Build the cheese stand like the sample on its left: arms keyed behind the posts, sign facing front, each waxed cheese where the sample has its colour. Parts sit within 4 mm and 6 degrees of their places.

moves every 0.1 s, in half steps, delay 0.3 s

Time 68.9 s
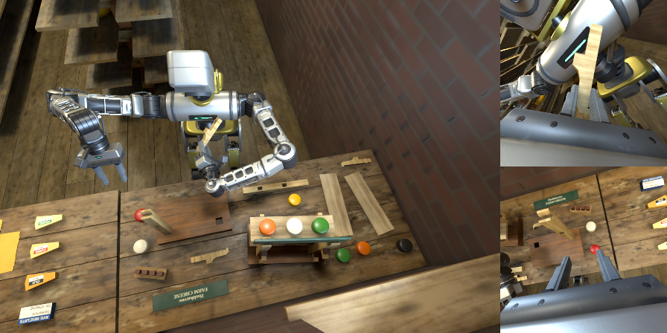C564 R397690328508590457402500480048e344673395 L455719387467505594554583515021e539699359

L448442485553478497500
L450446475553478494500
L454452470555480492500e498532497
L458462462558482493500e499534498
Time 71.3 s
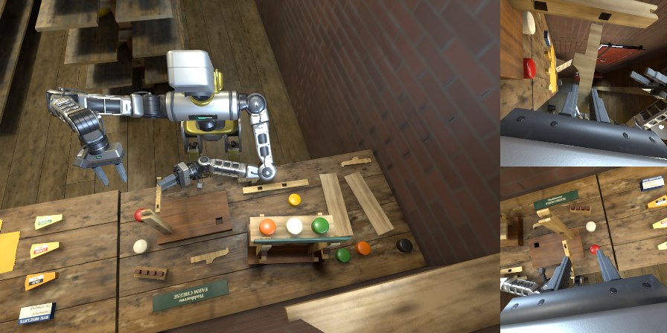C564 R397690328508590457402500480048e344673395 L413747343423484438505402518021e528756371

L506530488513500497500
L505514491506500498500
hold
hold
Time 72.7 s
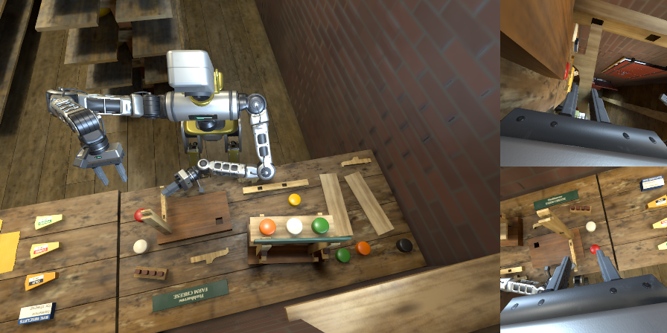C564 R397690328508590457402500480048e344673395 L414759341424500435500400501021e528757372

L503500488
L503500488
L503498490
L503498490
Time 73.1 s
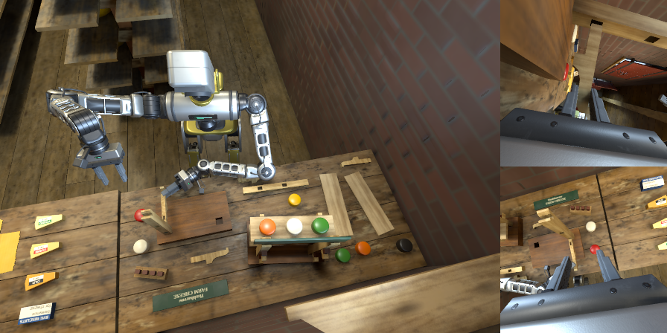C564 R397690328508590457402500480048e344673395 L414758339424500435500400501021e528757372

L501500489
L503500488
L503500490500500500500
L503500490
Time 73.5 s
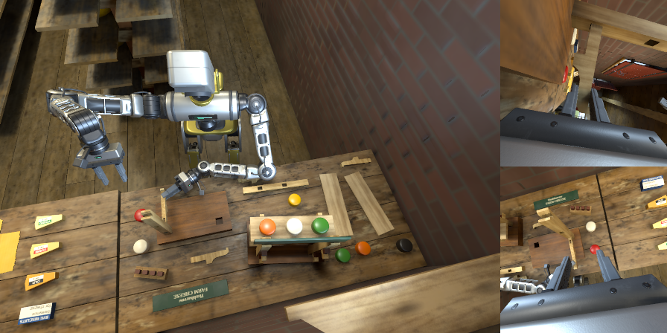C564 R397690328508590457402500480048e344673395 L415758337424500435500400500021e529756371

L504500489
L503500490
hold
hold
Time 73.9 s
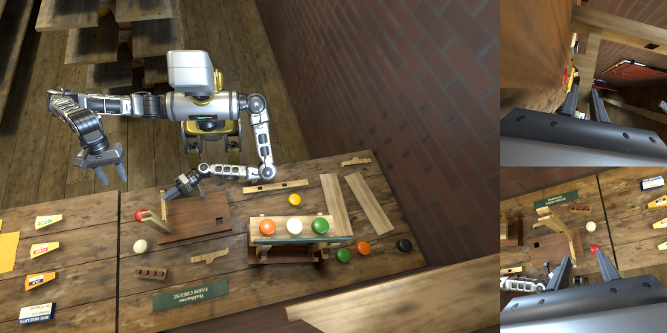C564 R397690328508590457402500480048e344673395 L415758335424500435500400500021e529755371

hold
L500500500500500500525
hold
hold
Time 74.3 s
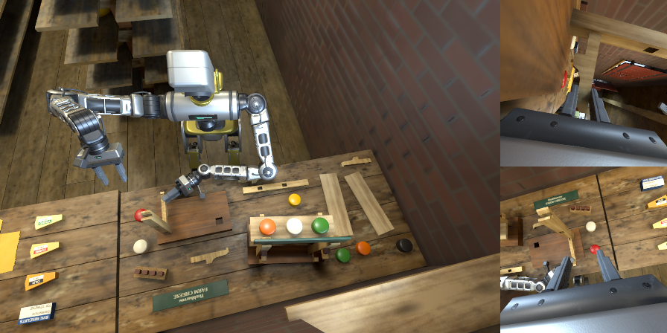C564 R397690328508590457402500480048e344673395 L415758334424500435500400500021e529755371

hold
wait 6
L498502514
L495500532
L490500549
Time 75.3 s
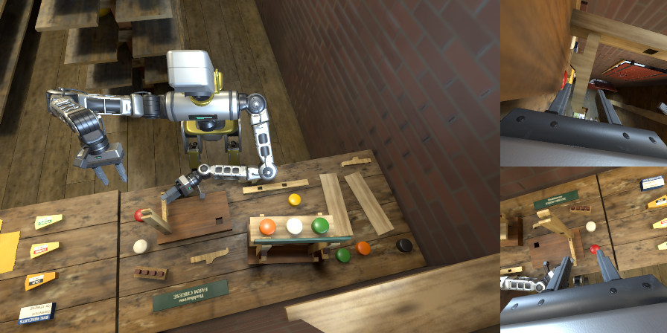C564 R397690328508590457402500480048e344673395 L415758334424500435500400500046e529755371

L488498555e485512504
L489494547
L490488533
L492474516
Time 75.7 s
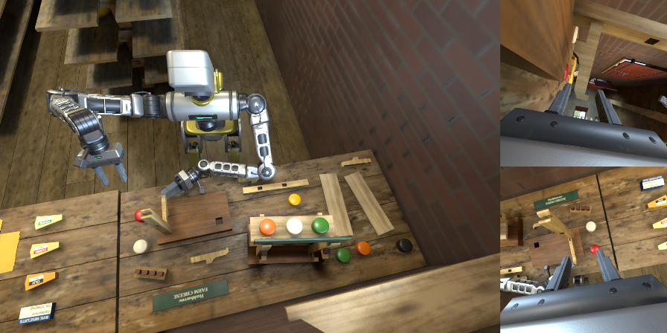C564 R397690328508590457402500480048e344673395 L414758343424500435500400500046e527758372

L495458507
L497460500
L499474498
L499488498
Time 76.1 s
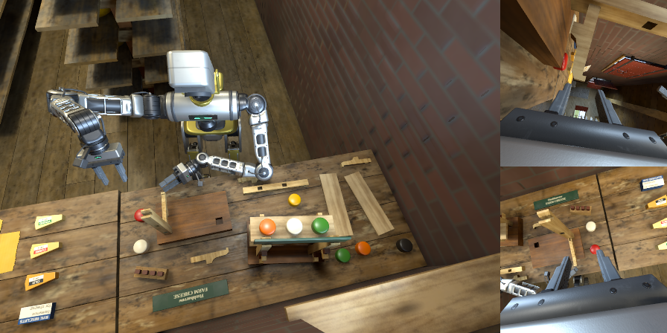C564 R397690328508590457402500480048e344673395 L412753347424500435500400500046e525757371

hold
hold
hold
L500500497
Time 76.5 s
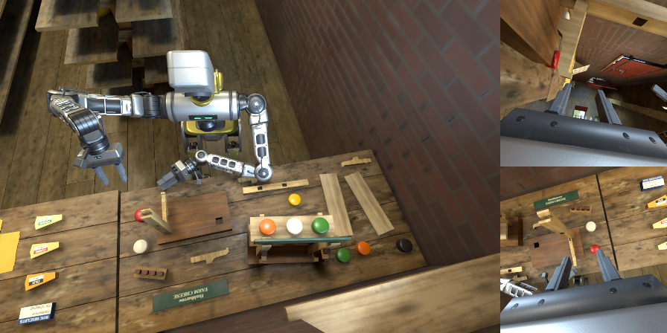C564 R397690328508590457402500480048e344673395 L412749347424500435500400500046e524755370

L501500492
L503500488
L503500488
L503500488
L503500488
L503502488
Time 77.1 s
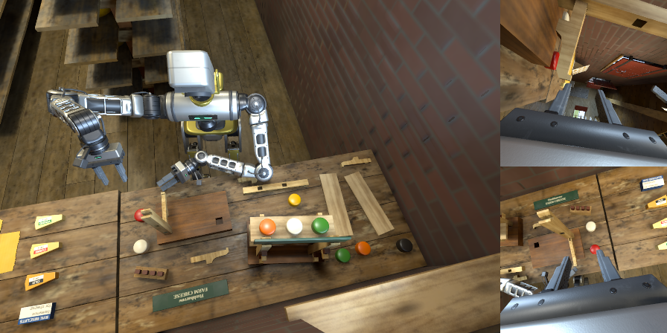C564 R397690328508590457402500480048e344673395 L412749345424500435500400500046e525755369

L505502483
L505502481
L506504478
L507504477
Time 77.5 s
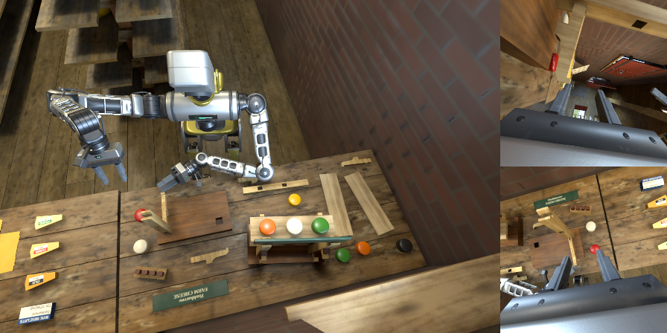C564 R397690329508590457402500480048e344673395 L412749344423500436500400500046e526754369

L500500500500500500500
L501502504500498500500
hold
L500502500499498498500
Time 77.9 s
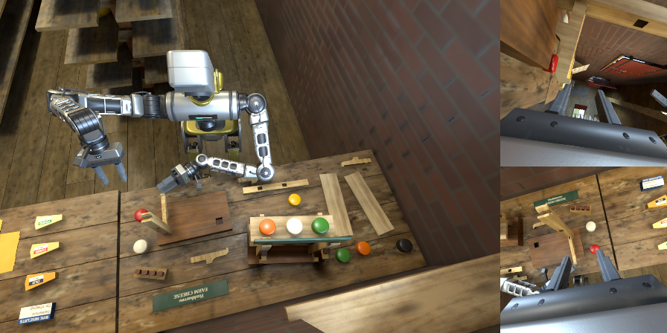C564 R397690329508590457402500480048e344673395 L413749342423500437500400499046e527753369

hold
hold
L502502499
L503502495500498500500
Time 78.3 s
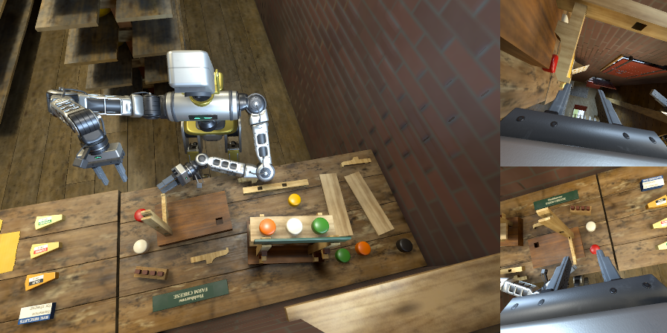C564 R397690328508590457402500480048e344673395 L413749343423500436500400500046e526754369

L503502490
L505502486
L505502483
L505502481499496498500
L507504477
L507506474
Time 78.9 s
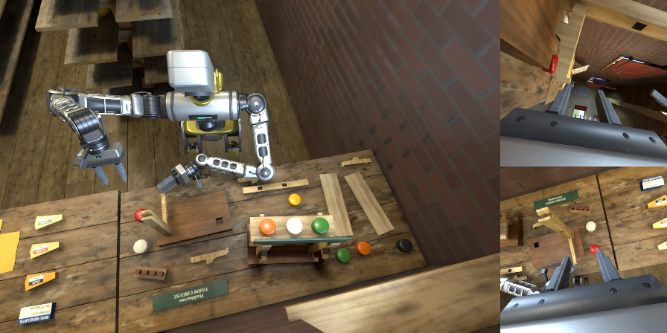C564 R397690329508590457402500480048e344673395 L413749343423500436500400500045e527754369

L509506473
L509506473
L500502500500498500500
L502504503499496498500
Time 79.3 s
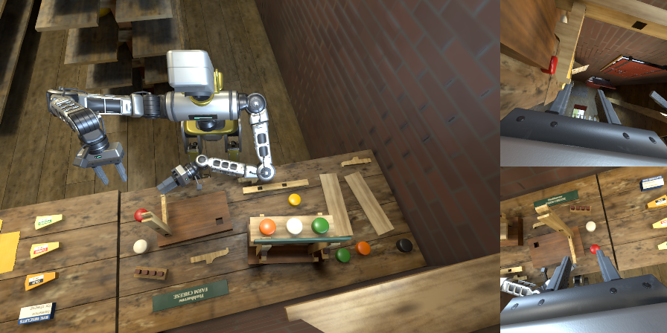C564 R397690329508590457402500480048e344673395 L413749341423500436501400500045e527753369

L501504502499498498500
L500500500
hold
hold
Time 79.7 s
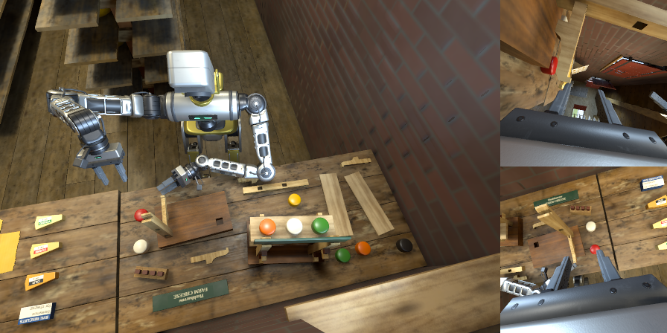C564 R397690328508590457402500480048e344673394 L413749341423500436500400500046e527754369

L502502499499498498500
L503502495
L504502489
L503502485500498500500
